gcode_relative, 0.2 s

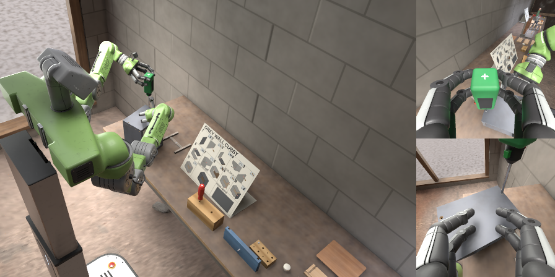R 566 334 1066, 14 76 -63, 98 -17 0, 37, tips 18 -27 147, 18 26 147, -18 26 146, -18 -27 146. L 631 412 1230, 46 -75 -47, -86 -51 -3, 35, tips 19 24 146, 18 -27 146, -18 -25 145, -18 25 146. Base. Camera -284 -970 2340, 53 52 -67, 75 -65 8

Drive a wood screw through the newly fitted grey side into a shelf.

T1 G91 G1 X0.0 Y0.0 Z0.0 A0.0 B0.0 C0.0 S37.7
T2 G91 G1 X0.0 Y0.0 Z0.0 A0.0 B0.0 C0.0 S19.7
